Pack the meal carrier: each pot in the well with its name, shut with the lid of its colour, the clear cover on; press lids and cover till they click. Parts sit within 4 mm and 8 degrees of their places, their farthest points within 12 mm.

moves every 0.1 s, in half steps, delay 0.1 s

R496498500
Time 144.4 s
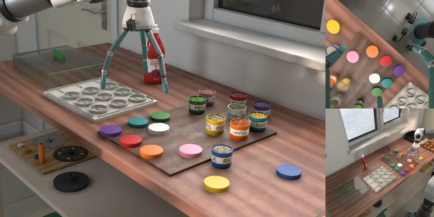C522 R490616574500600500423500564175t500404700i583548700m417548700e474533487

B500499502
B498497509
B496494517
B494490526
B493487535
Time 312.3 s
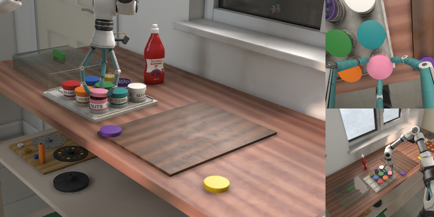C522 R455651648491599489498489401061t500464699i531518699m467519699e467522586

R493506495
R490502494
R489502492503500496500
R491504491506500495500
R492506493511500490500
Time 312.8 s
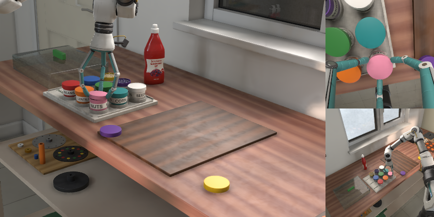C522 R454652647492599491498490400061t500464699i531518699m467519699e467522586

R495506494514500487500
R496508495514500487500
R496510495511500490500
hold
hold
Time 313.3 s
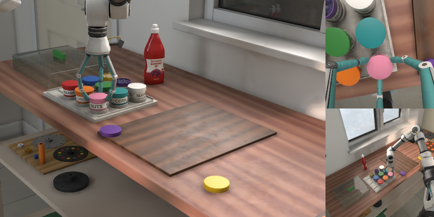C522 R454654647500600499497499400061t500464699i531518699m467519699e465518585

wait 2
Rt500504499i495497499m505496499
R499500498t500499500i500499500m501500500
Ri501500500m499500500
Rt500499500i501501500m499501500
R497498499t500498500i502501500m498501500
R498494496t500497500i503502500m498501500
R502478490t500492500i508505500m494504500
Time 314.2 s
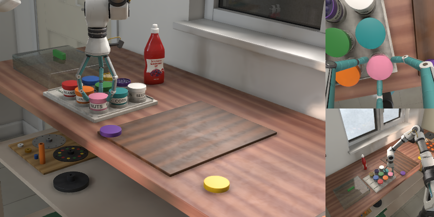C522 R454655647500600499497499400066t500461699i533519699m464520699e465518585

R510462480t500489500i510506500m492505500
R530456452t500492501i507504500m494504500
R552462424t500496501e498484408
R570474402
R577486392
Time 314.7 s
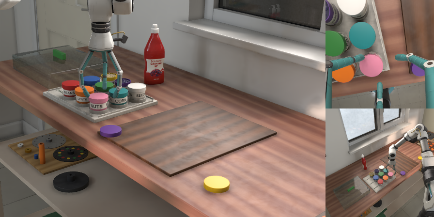C522 R462648636500600500497500400087t500450700i543525699m457525699e464514570

R580494389
R579498387
R580498386
R579500387
R581500388
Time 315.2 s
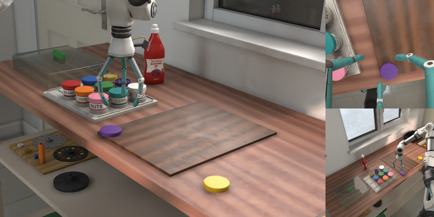C522 R479647615500600500497500400087t500450700i543525699m457525699e461513549

R580502389
R580502389
R579502387
R581502388
R581502388
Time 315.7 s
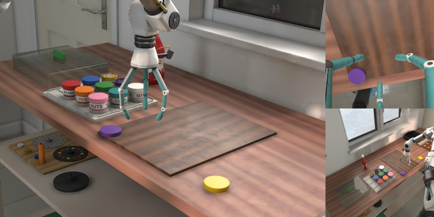C522 R497648591500600500497500400087t500450700i543525699m457525699e458516534

R581502388
R580502389
R580504390
R580504390
R580504390
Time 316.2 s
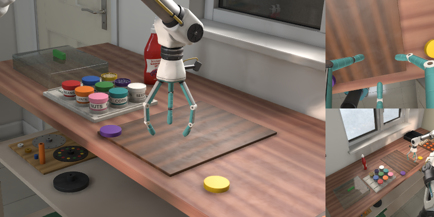C522 R518649565499600500497500400087t500450700i543525699m457525699e457523523

R578504389
R579508391
R578516394
R574530400499500498500
R566544411
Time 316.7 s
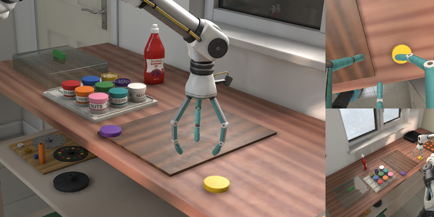C522 R534652543499600500497500400087t500450700i543525699m457525699e460534518

R546554438
R526552466
R509536487
hold
hold
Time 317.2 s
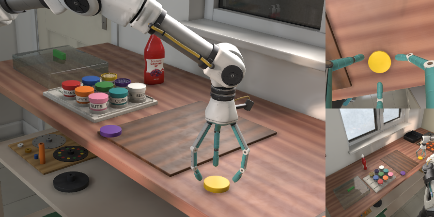C522 R543662532500600500497500400087t500450700i543525699m457525699e463545518

hold
hold
hold
hold
R495496504
R494496505
